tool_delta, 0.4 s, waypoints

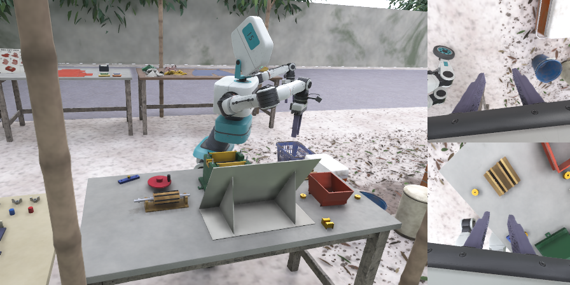R 451 533 1498, 0 100 0, -49 0 -87, 40. L 625 572 2345, 8 98 -19, 93 0 38, 60. Base. Camera 748, 2 37 93, 100 -5 0

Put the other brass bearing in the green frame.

R500500500 L500500500 B518500489
